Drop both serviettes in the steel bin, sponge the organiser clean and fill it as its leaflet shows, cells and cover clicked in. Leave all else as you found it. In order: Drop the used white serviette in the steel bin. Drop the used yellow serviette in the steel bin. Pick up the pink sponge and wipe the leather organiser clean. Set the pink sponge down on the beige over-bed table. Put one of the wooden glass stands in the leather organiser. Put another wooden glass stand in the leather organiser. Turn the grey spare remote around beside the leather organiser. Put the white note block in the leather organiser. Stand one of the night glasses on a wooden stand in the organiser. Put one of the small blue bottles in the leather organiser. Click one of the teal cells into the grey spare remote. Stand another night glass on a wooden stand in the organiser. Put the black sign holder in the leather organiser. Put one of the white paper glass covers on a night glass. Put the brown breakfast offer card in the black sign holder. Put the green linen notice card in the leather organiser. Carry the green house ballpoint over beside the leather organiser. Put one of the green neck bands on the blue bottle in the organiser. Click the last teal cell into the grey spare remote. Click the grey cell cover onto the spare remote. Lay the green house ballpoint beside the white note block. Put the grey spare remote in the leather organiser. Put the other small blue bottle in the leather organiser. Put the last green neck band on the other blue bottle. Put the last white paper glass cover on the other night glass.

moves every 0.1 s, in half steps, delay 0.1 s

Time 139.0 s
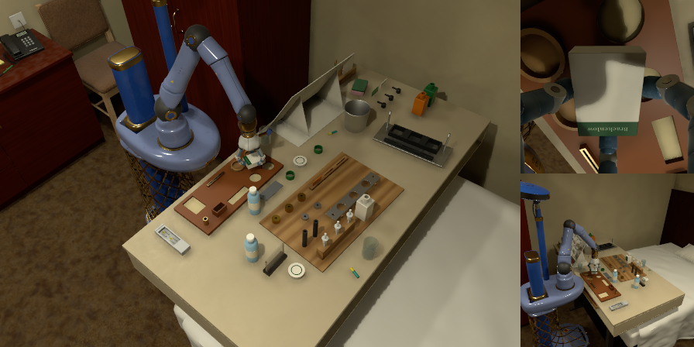C548 R471848576501600500501500400058t500462646i534519646m471518646e430727616

R434492439498432501500i482484493m511491496
R435494441498432501500
R433498442498430501500
R433500442498432501500
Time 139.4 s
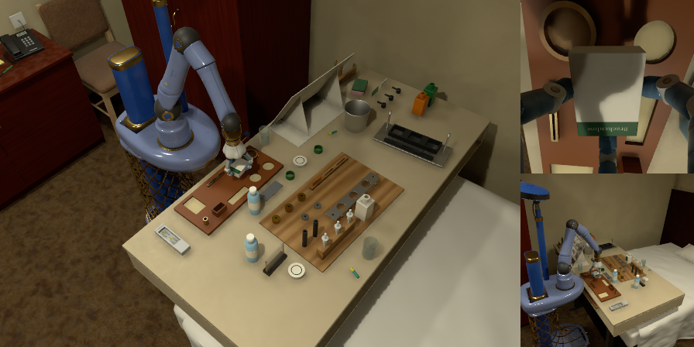C548 R456846563501600500550500413058t500462646i534519646m471517646e422723606

R433502442498432501500
R434502439498432501500
R434504439498432501500
R435508441500432500500m510492497
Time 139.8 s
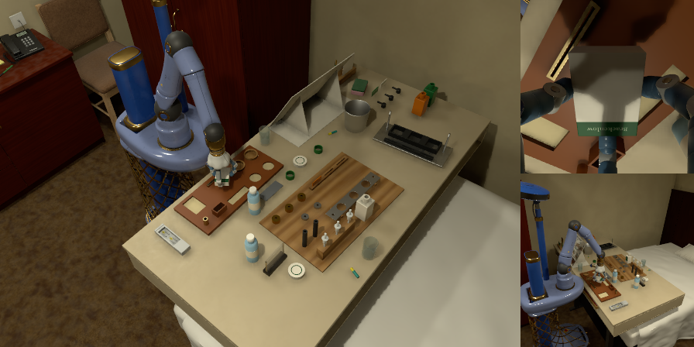C548 R442847551501600500586499449058t500462646i534518646m471517646e417722597

R435510441500432500500
R433512442498430501500
R437510447498436501500
R446510451498444501500
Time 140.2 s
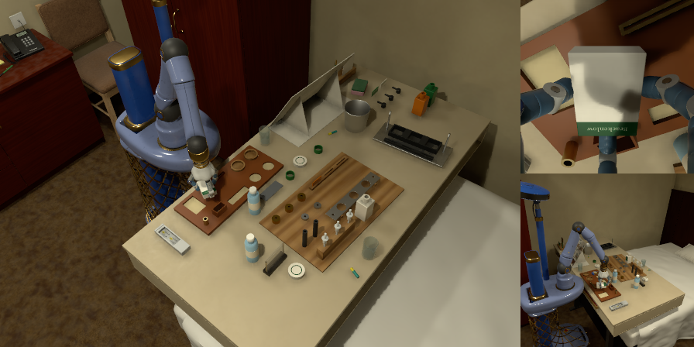C548 R427849538501600500600499498058t500462646i534519646m471517646e414723588

R457510462498454501500
R472506475498470501500
R483504486498484501500t501516496i482483492m509492497
hold
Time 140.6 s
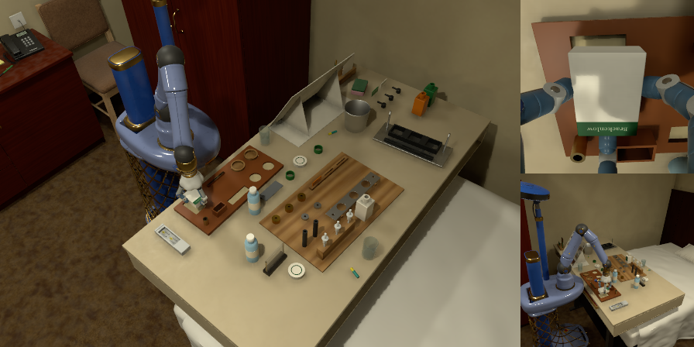C548 R418851530501600500595499531058t500462646i534519646m471517646e411724581

hold
hold
R501508502e512504497
R499518503499500503500
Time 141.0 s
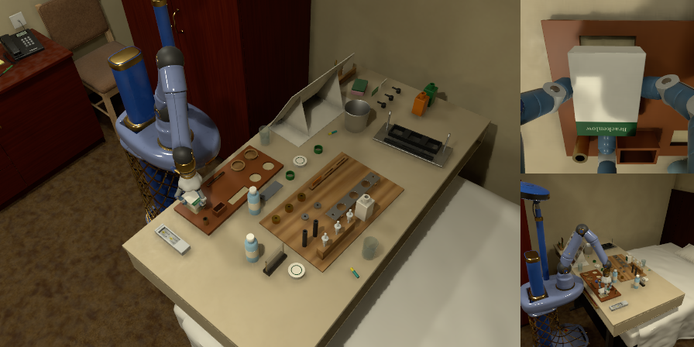C548 R417851530500600500594500534058t500461646i534518646m471517646e411725580

R500524504t501517495i483483493m508493497
R499522503499500503500
R499516503
R500512500
